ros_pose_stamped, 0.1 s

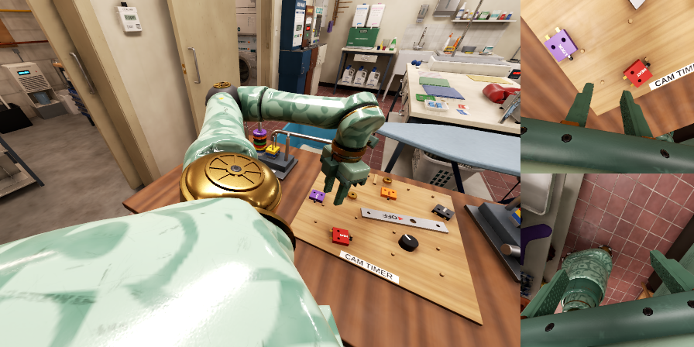R 445 -281 174, 0 0 -100, 0 -100 0, 110. L 328 425 118, 0 0 -100, 18 -98 0, 37. Base. Head 83 38. Camera 96 85 476, 9 78 -62, 99 -12 0
right_pose: {position: {x: 0.4445, y: -0.2812, z: 0.1744}, orientation: {x: -1.000, y: 0.000, z: 0.000, w: 0.000}}
right_gripper: {position: 0.1100}
left_pose: {position: {x: 0.3276, y: 0.4246, z: 0.1184}, orientation: {x: -0.996, y: -0.089, z: -0.001, w: 0.001}}
left_gripper: {position: 0.0371}
base: {forward: 0.0000, left: 0.0000, turn_left: 0.000}
head: {pan: 1.452, tilt: 0.670}

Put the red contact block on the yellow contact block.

right_pose: {position: {x: 0.4444, y: -0.2810, z: 0.1747}, orientation: {x: -1.000, y: 0.000, z: 0.000, w: 0.000}}
left_pose: {position: {x: 0.3293, y: 0.4184, z: 0.1130}, orientation: {x: -0.998, y: -0.059, z: -0.001, w: 0.000}}
left_gripper: {position: 0.0541}
base: {forward: -0.0001, left: 0.0001, turn_left: 0.000}
head: {pan: 1.451, tilt: 0.670}
